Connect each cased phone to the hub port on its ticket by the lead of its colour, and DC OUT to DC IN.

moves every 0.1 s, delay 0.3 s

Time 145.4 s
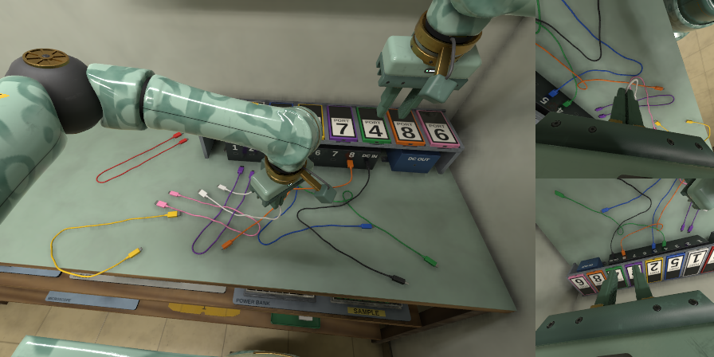C552 R555569341501597526400500507026e612516283 L505611323493599510422500437002e439539314 E506552

L490452505e488471495
L491452504e489472494
L492452503e492469492
L493452502e494469491
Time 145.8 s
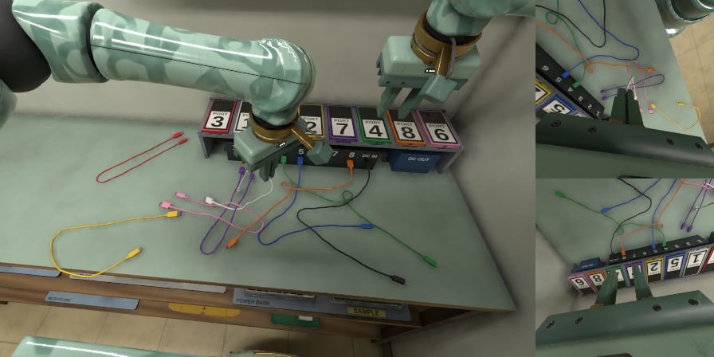C552 R555569341501597526400500507026e612516283 L500590326493599510422501437002e433525312 E506552

L495456502e494474491
L496463502
L496475501
L498484501500500500500
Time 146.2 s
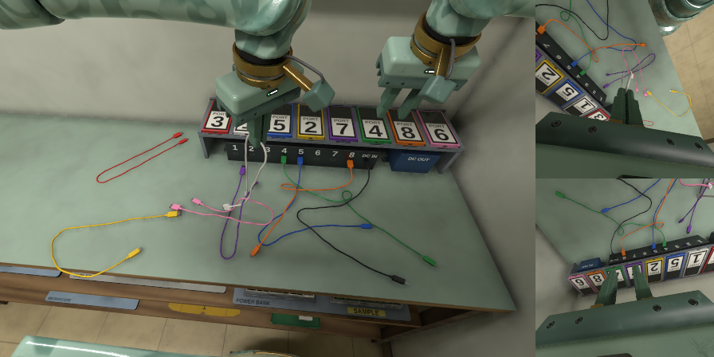C552 R555569341501597526400500507026e612516283 L497570327493599510422501437002e430512308 E506552

L499492500
hold
hold
hold
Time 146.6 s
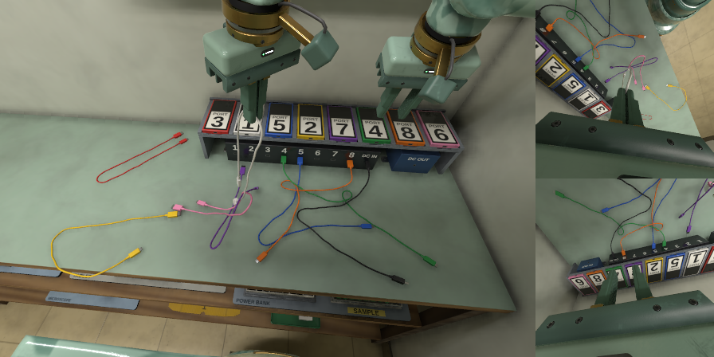C552 R555570341501597526400500507026e612516283 L496562328493599510422500437002e429507306 E506552

hold
hold
L500500500
hold
